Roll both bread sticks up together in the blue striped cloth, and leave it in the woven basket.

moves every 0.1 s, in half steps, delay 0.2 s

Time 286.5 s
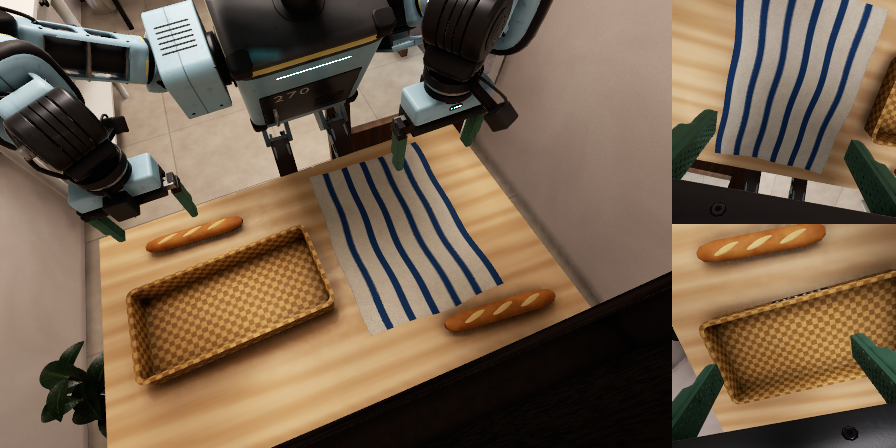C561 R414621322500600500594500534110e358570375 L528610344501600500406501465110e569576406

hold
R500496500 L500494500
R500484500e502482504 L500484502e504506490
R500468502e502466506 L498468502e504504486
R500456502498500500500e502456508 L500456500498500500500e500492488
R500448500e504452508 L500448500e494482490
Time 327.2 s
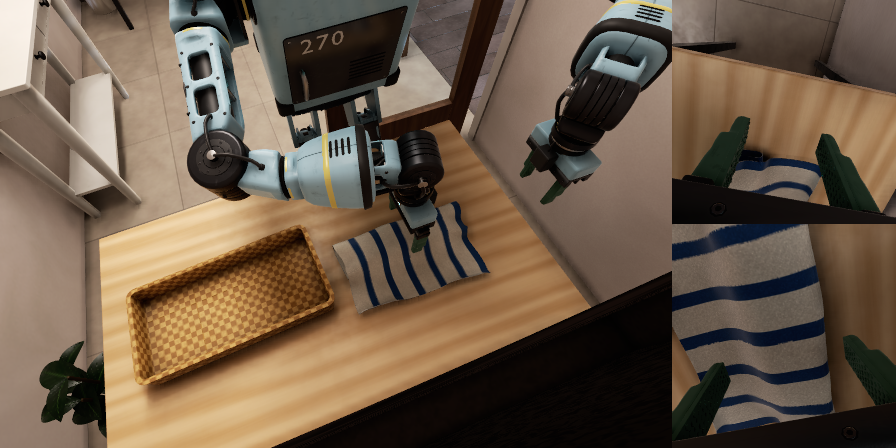C561 R521665339500600500467500594095e444611343 L586649351500600500533500406058e622583419

R500552502500500500497
R500542500
R500524500500500498497
hold
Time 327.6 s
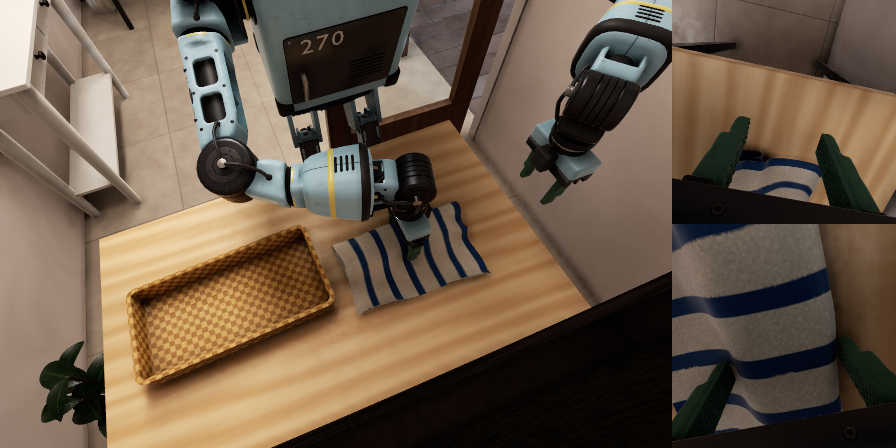C561 R521678339500600500467500594089e444617345 L586649351500600500533500406058e622584419

R500500500500500500500
R500500500500500500497
hold
R500500500500500500497
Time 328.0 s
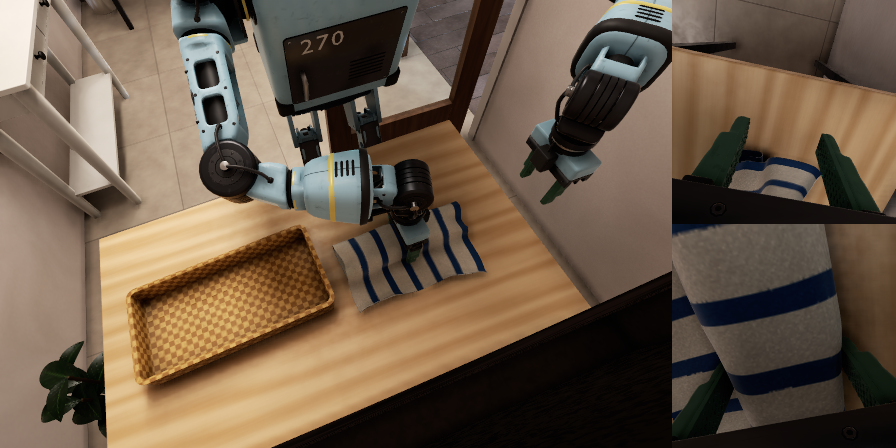C561 R521681339500600500467500594086e444618346 L586649351500600500533500406058e622584419

R500500500
R500500500500500500497
hold
R500500500500500500497
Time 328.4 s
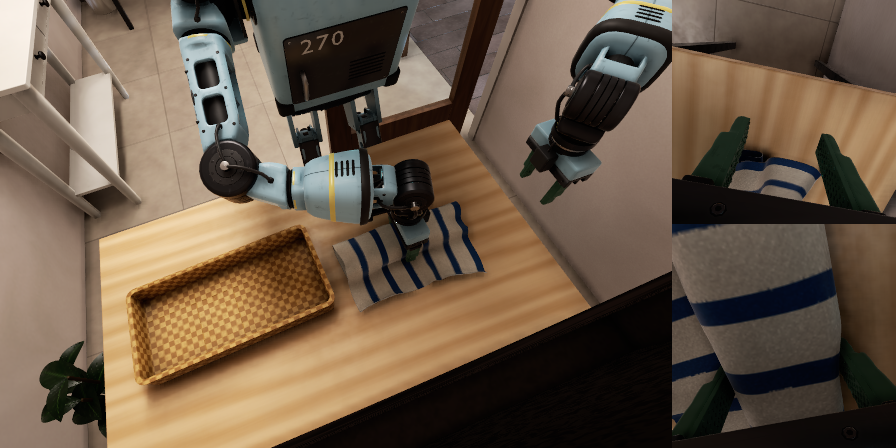C561 R521681339500600500467500594080e444619346 L586649351500600500533500406058e622584419

hold
R500500500500500500497
hold
R500500500500500500497
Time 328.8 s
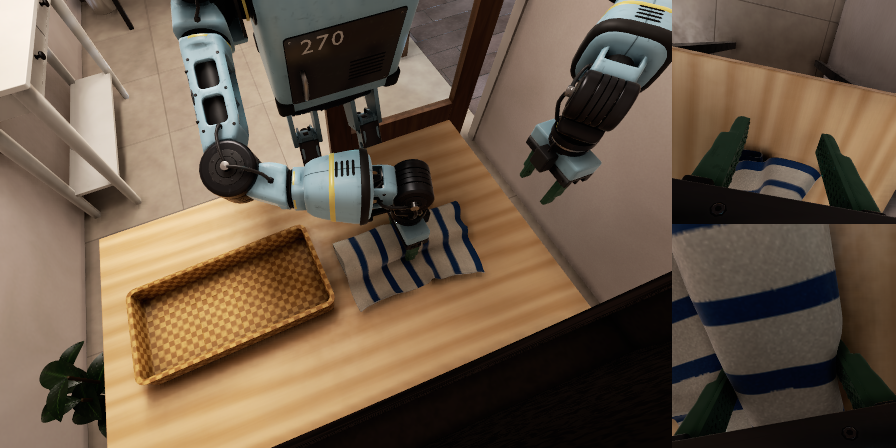C561 R521681339500600500467500594074e444618346 L586649351500600500533500406058e622584419

hold
R500500500500500500497
hold
R500502500500500500497
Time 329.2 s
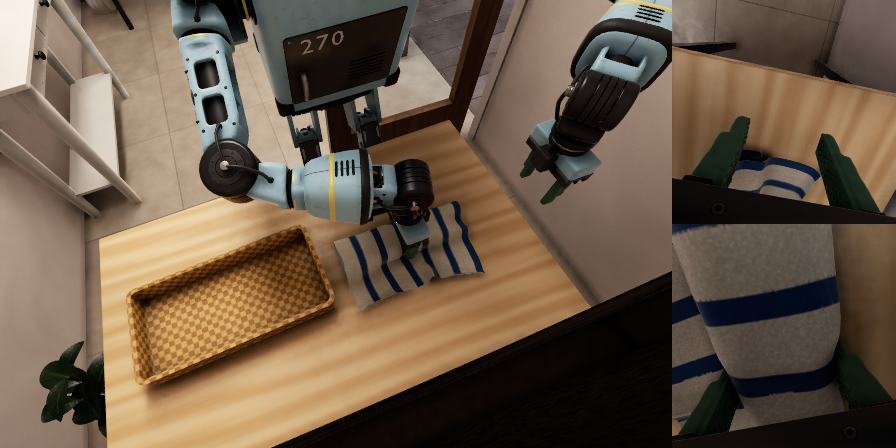C561 R521681339500600500467500594070e444618346 L586649351500600500533500406058e622584419

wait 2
R500468500
R500432500
R500404500e499452478
R498394502
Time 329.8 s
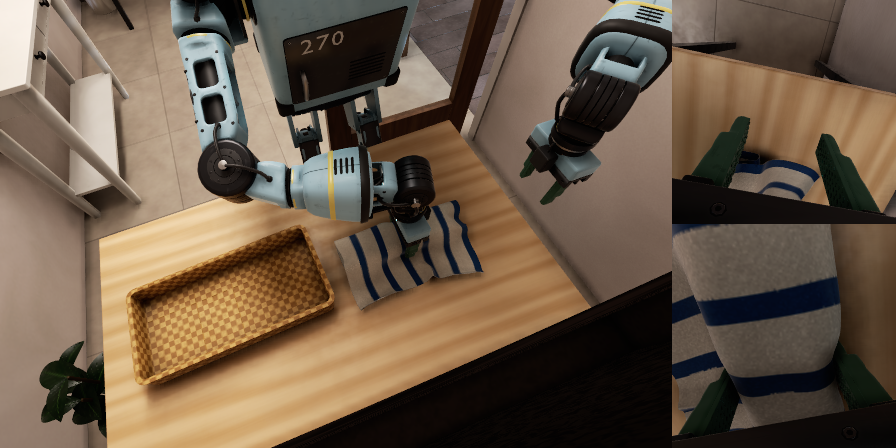C561 R521676339500600500467500594070e444618345 L586649351500600501533500406058e622584419

R488390498
R472396495
R444418493
R418442490500498500500
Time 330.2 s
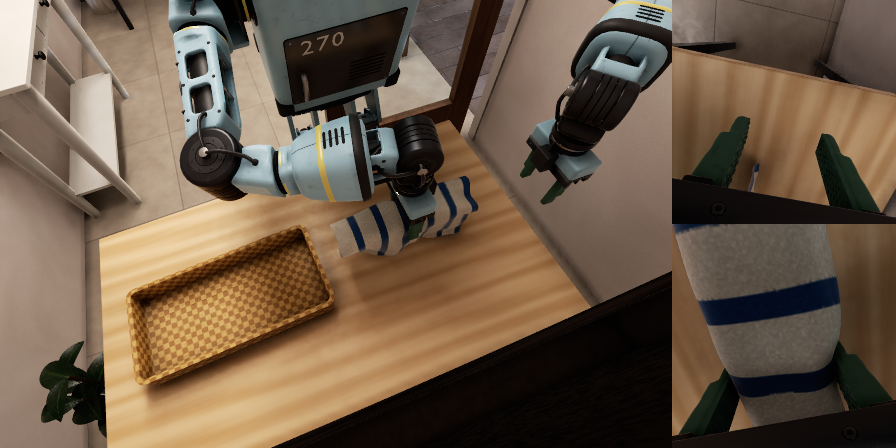C561 R519653339501600500467501594070e443607341 L586649351500600500533500406058e622584419

R400468488
R394488490502498502500e400490502
R392496489502498502500
R394498488
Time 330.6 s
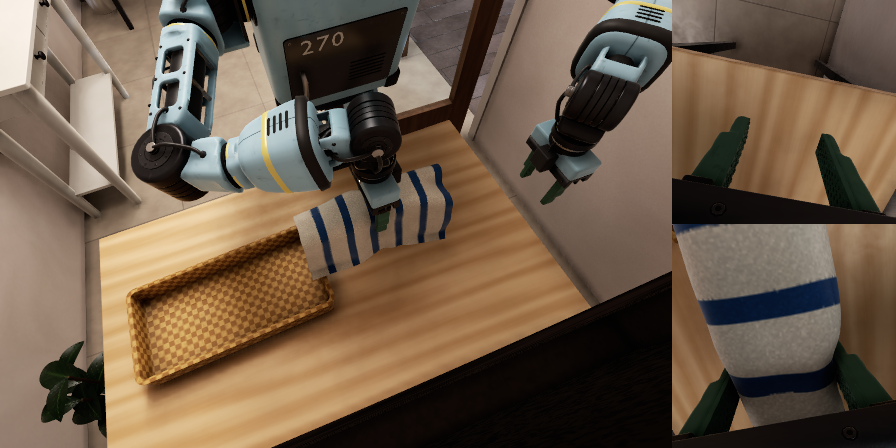C561 R501642337501600499466501594070e427602338 L586649351500600500533500406058e622584419

R392500487500498500500
R392498487
R392498487500498502500
R392498487
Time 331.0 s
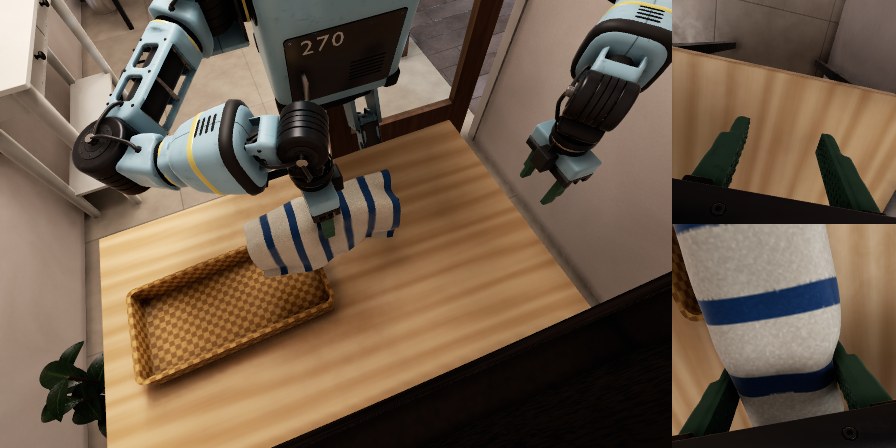C561 R477642334501600500465501594070e404601342 L586649351500600500533500406058e622584419

R392498487500498500500
R392498487500498500500e411474560
R392498487e419472562
R394496488e424472566
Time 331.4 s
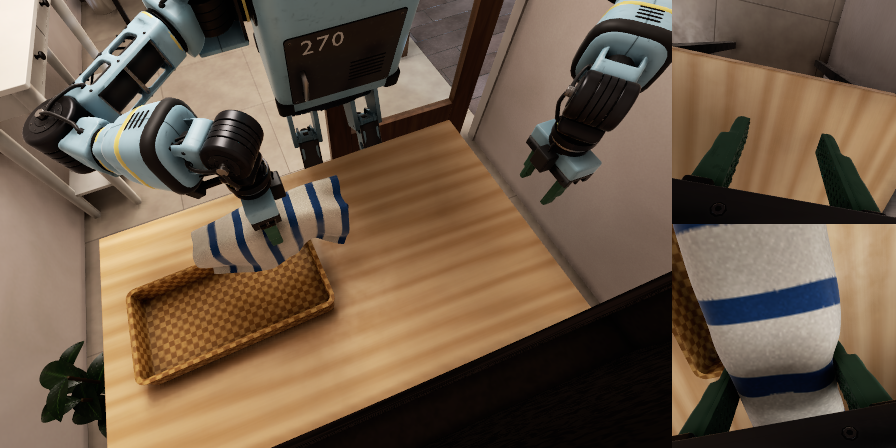C561 R453642332501600500464501593070e382598353 L586649351500600500533500406058e622584419

R398498488500498502500
R404496488
R426500492
R450498493
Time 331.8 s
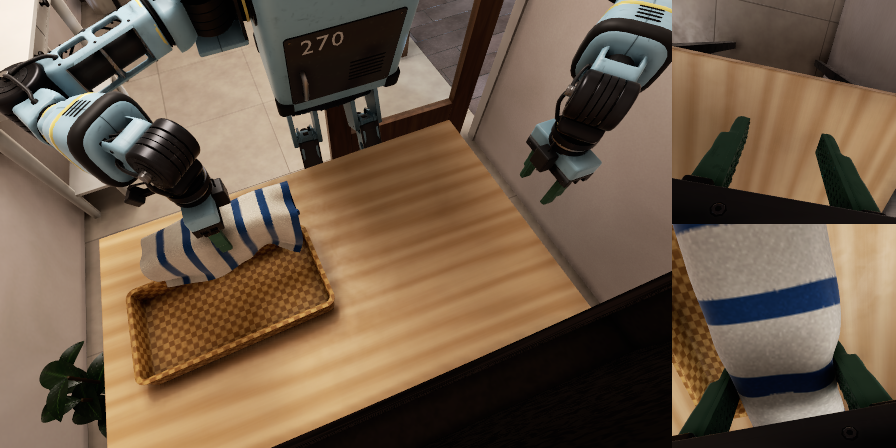C561 R430641329500600500462500593070e366592367 L586649351500600500533500406058e622584419

R474498495500498500500
hold
hold
hold
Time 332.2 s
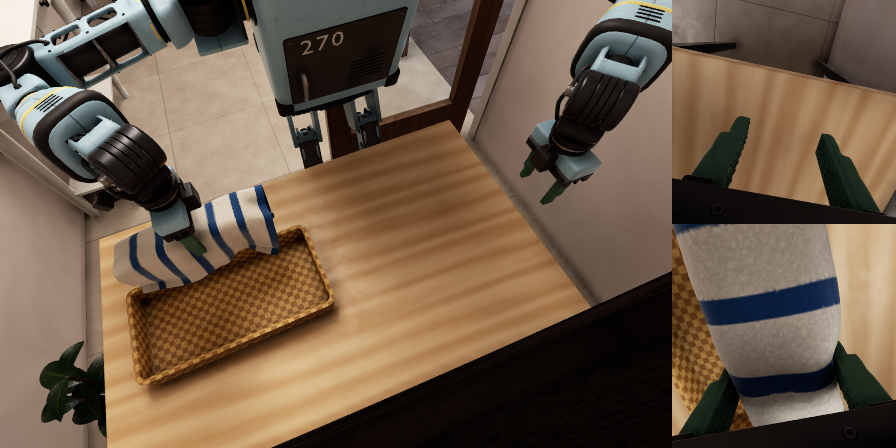C561 R421641328500600500462500592070e360589375 L586649351500600500533500406058e622584419

hold
hold
hold
hold
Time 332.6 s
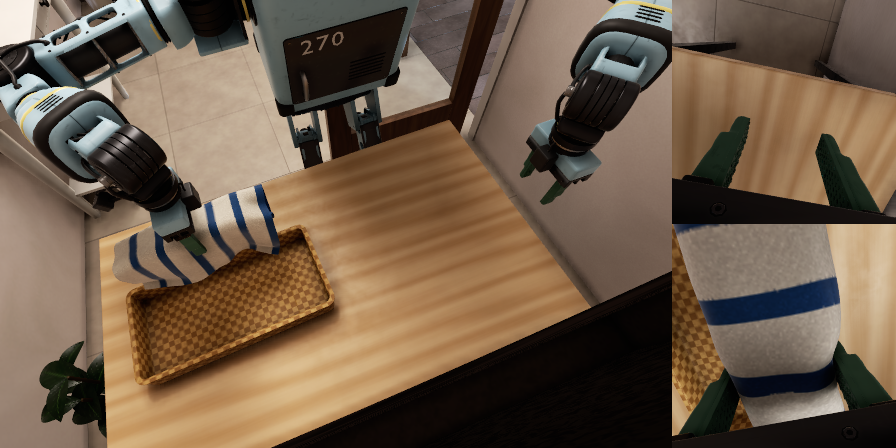C561 R421641328500600500462500592070e360589375 L586649351500600500533500406058e622584419

hold
hold
hold
hold
hold
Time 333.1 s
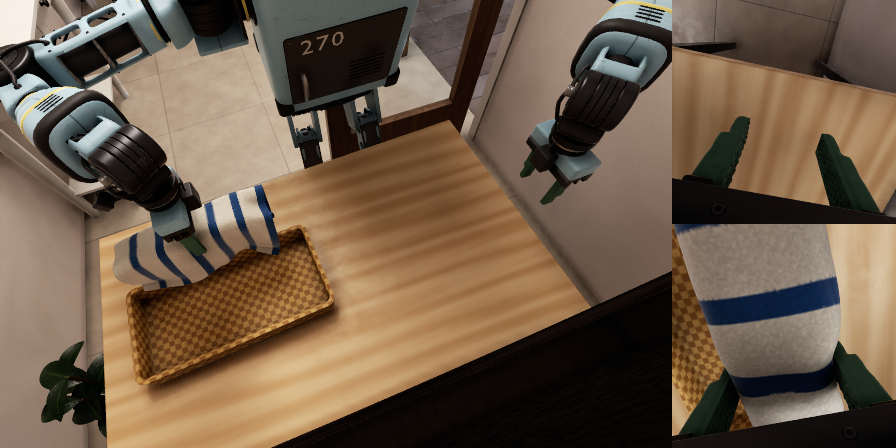C561 R421641328500600500462500592070e360589375 L586649351500600500533500406058e622584419

R506530486
R513564470
R517580458
R521578452
R523568449
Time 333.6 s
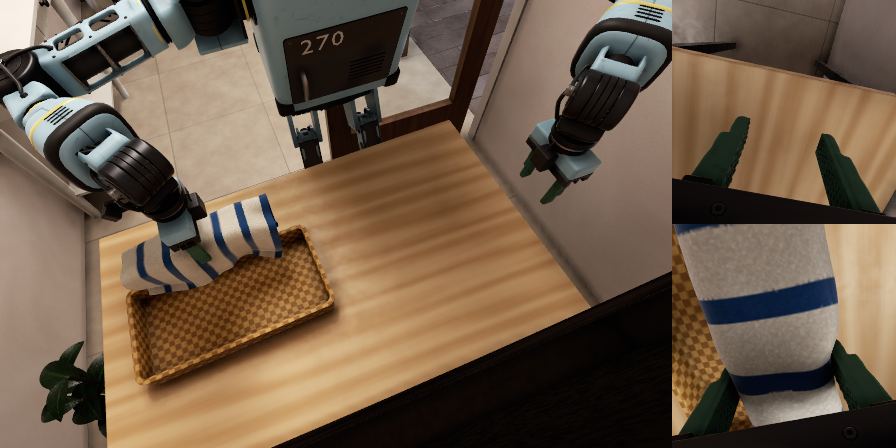C561 R422648325500600500462500592070e362592373 L586649352500600500533500406058e622584419

R523558445
R521554446e539524465
R519550452
R517546458
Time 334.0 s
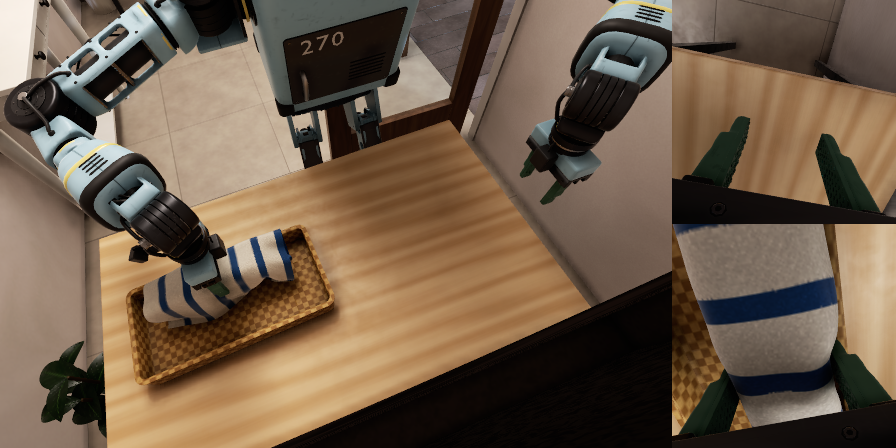C561 R426662315500600500462500592070e370600364 L586649351500600500533500406058e622584419

R515544464
R513536470
R511524476
R506512488
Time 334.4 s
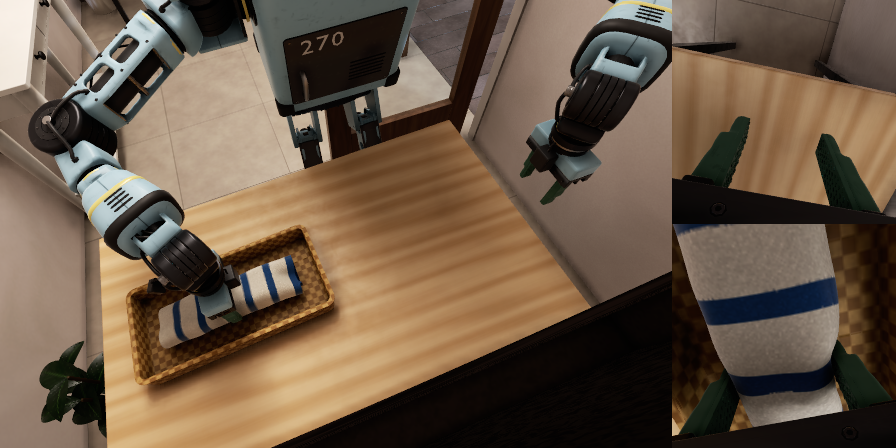C561 R430674304500600500462499592070e378605358 L586649351500600500533500406058e622584419

R502504496
hold
hold
R500498500500502500518
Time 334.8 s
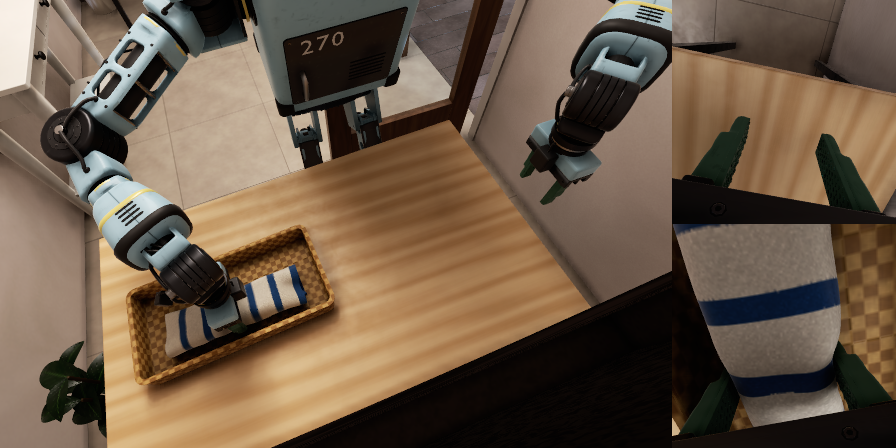C561 R432678301500600500462500592070e381607356 L586649351500600500533500406058e622584419

R500490500
R500462500
R498434502
R496412508
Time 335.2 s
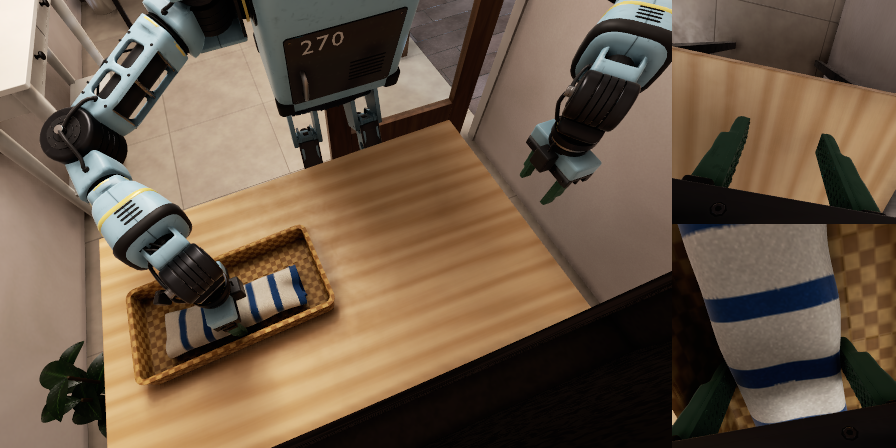C561 R432676301500600500462500593088e381607356 L586649351500600500533500406058e622584419

R494406518
R487410536
R481422554
R476434569e453464539
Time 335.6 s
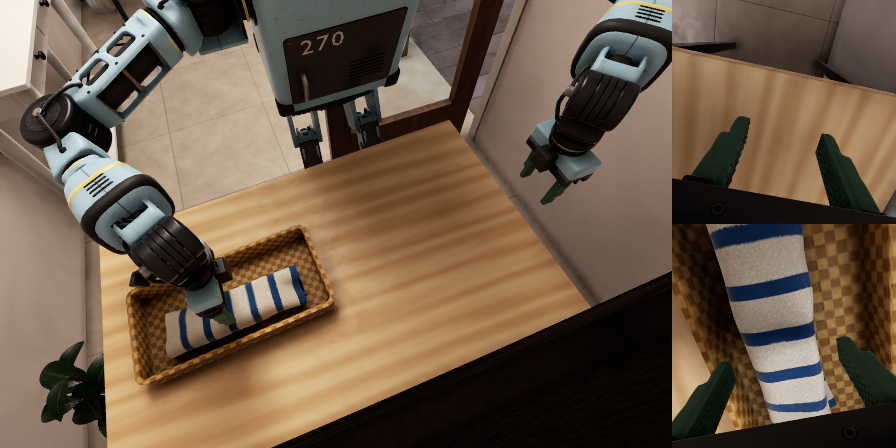C561 R431657304500600500462500593088e377601358 L586649351500600500533500406058e622584419

R474444573e451464545
R479458562
R485472544
R491486522
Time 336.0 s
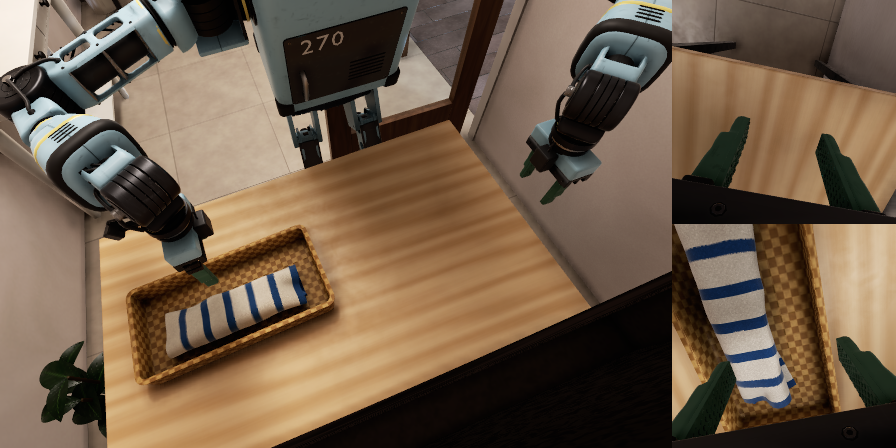C561 R426643318500600499463501593088e367593366 L586649351500600500533500406058e622584419

hold
R500500500
hold
hold
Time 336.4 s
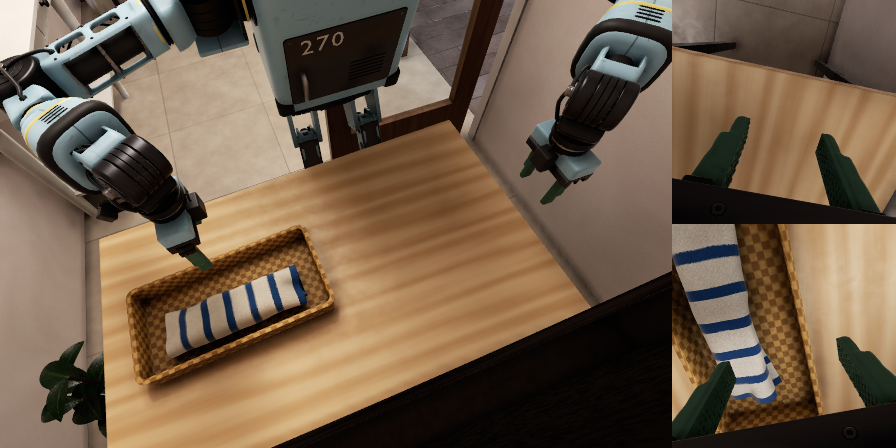C561 R424641322500600500463500593088e363591370 L586649351500600500533500406058e622584419

hold
hold
hold
hold
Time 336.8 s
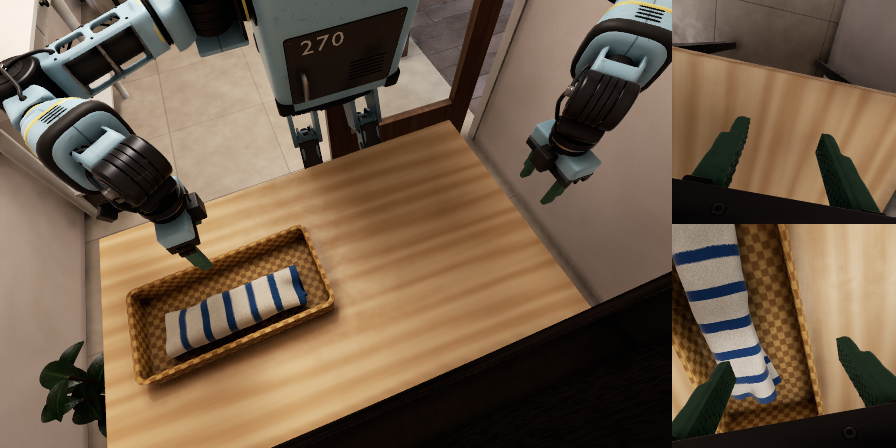C561 R424640322500600500462500593088e364591370 L586649351500600500533500406058e622584419

hold
hold
hold
hold
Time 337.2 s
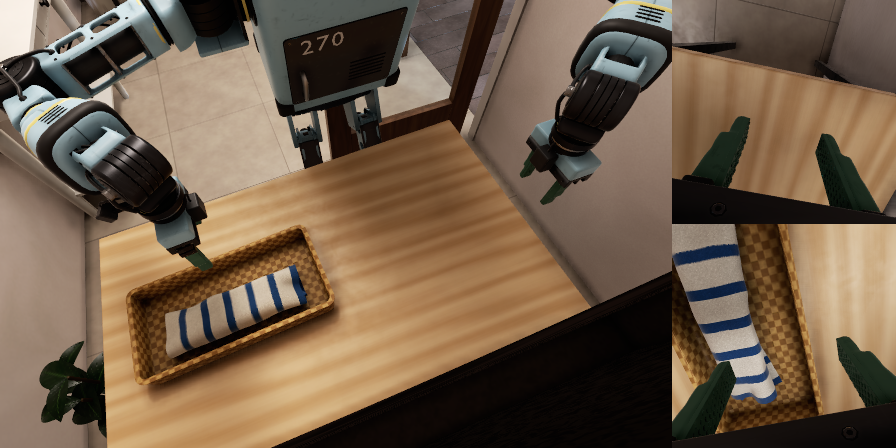C561 R424640322500600500462500593088e364591370 L586649351500600500533500406058e622584419

done
